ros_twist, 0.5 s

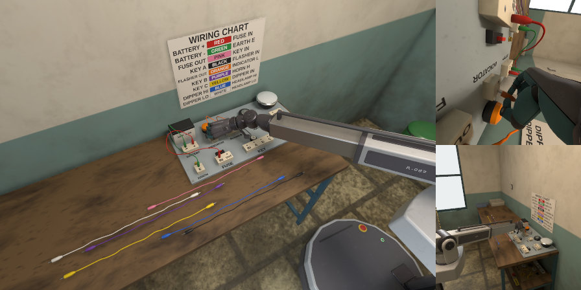R 803 574 62, 80 30 -52, -33 94 4, 0, tips 18 36 105, 19 58 103, 7 33 77, -8 29 70, -17 31 62. Base. Camera 80 807 841, 61 -23 -76, -39 -92 -3

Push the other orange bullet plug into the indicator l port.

twist: {linear: {x: -0.014, y: -0.006, z: 0.002}, angular: {x: -0.01, y: -0.12, z: 0.00}}
gripper: {position: 0.000}
thumb: {thumb_x: 0.000, thumb_y: 0.000, thumb_z: 0.000}
index: {index_x: -0.001, index_y: 0.002, index_z: 0.002}
middle: {middle_x: 0.000, middle_y: 0.000, middle_z: 0.000}
ring: {ring_x: 0.000, ring_y: 0.000, ring_z: 0.000}
little: {little_x: 0.000, little_y: 0.000, little_z: 0.000}
cmd_vel: {linear: {x: 0.000, y: 0.000}, angular: {z: 0.000}}
